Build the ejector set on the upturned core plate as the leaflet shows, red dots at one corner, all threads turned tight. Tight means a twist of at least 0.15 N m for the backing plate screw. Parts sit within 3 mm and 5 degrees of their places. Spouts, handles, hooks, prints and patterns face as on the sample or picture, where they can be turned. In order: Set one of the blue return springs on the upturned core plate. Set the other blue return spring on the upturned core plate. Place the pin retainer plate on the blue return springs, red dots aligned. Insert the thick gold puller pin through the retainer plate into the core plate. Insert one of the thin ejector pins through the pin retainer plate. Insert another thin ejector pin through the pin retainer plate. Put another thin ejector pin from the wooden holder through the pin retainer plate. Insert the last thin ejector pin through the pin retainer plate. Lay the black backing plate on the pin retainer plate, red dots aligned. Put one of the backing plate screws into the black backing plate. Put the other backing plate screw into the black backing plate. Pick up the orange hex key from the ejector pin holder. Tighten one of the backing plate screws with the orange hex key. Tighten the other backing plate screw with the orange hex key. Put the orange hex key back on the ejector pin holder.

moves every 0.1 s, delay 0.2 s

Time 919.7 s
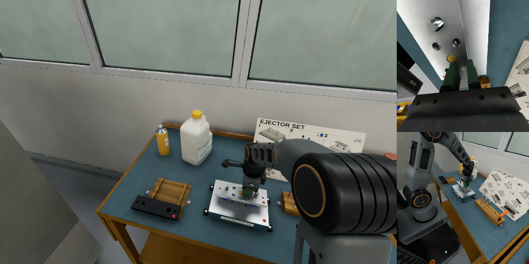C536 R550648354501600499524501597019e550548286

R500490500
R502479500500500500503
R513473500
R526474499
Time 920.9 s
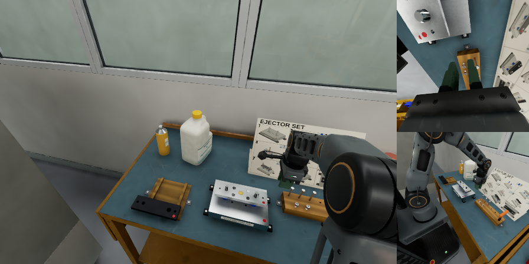C536 R588637355500600499525501597022e562548284

R551511499
R548514499
R536519500
R523523501
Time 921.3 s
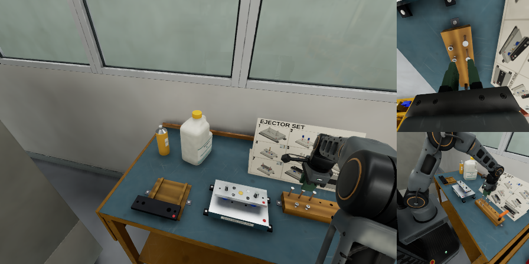C536 R609642355500600499525501597022e572553289

R511521501
R504516500
R500509500
R499503500
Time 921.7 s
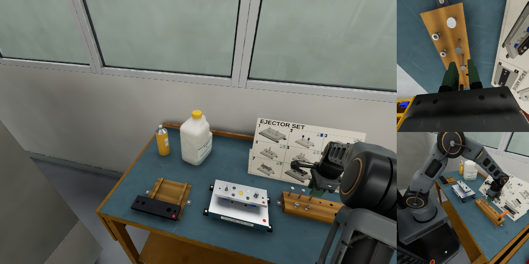C536 R616650355500600499524501597022e576557293

hold
R499499500500500500486
R500500500
hold
hold
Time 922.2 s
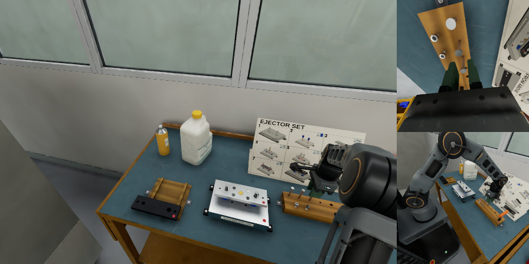C536 R615651355500600499524501597022e576558293

hold
hold
hold
R500500500500500500497
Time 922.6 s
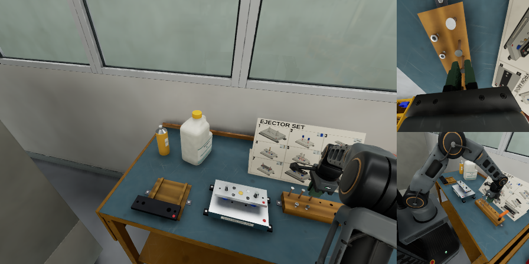C536 R616651355500600499525501597011e576558293

R500500500500500500497
R500500500500500500497
R500500500500500500497
R500500500500500500497
R500500500500500500497
R500500500500500500497
R500500500500500500497
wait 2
R500490500
R500478500
R499464500
R497457500
R487457499
